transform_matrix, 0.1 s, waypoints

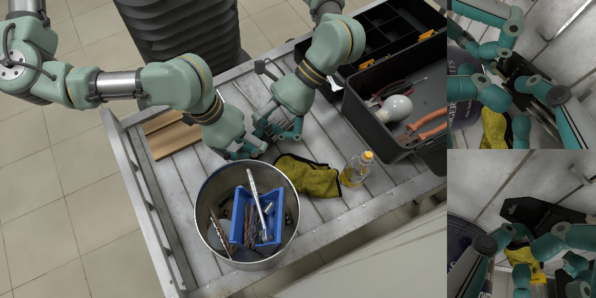R 596 -45 30, 31 27 -91, -17 96 23, 11, tips 0 -2 148, 16 9 109, -16 10 108. L 569 6 36, 8 -73 -67, -92 20 -32, 9, tips 0 0 145, 16 -10 108, -16 -10 108. Base. Camera 858 -147 643, -43 9 -90, 44 89 -12
right matrix: -0.936 -0.172 0.307 0.596 -0.087 0.959 0.270 -0.045 -0.341 0.226 -0.912 0.030; gripper: 0.011; thumb: 0.000 -0.002 0.148; index: 0.016 0.009 0.109; middle: -0.016 0.010 0.108
left matrix: -0.376 -0.924 0.075 0.569 -0.647 0.203 -0.735 0.006 0.663 -0.325 -0.674 0.036; gripper: 0.009; thumb: 0.000 0.000 0.145; index: 0.016 -0.010 0.108; middle: -0.016 -0.010 0.108
base: 0.000 0.000 0.000

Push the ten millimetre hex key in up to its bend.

right matrix: -0.937 -0.173 0.305 0.597 -0.089 0.958 0.272 -0.048 -0.339 0.227 -0.913 0.032; thumb: 0.000 0.003 0.145; index: 0.017 0.009 0.109
left matrix: -0.359 -0.930 0.076 0.569 -0.654 0.193 -0.731 0.006 0.666 -0.313 -0.678 0.036; gripper: 0.023; thumb: 0.000 0.020 0.154
base: 0.000 0.000 0.001
